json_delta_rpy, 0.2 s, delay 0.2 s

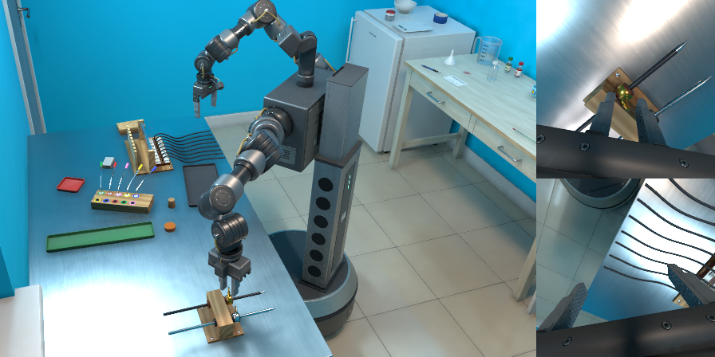R 453 62 940, 0 0 -100, 0 100 0, 110. L -128 835 885, 0 0 -100, -99 13 0, 29. Base. Camera -691 1789 2009, 36 -74 -56, -88 -47 5

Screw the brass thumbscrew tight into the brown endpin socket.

{"left": {"position": {"x": 0.1, "y": 0.0, "z": -0.4}, "rotation": {"roll": 0.0, "pitch": 0.0, "yaw": -10.7}, "grip": 0.00}}
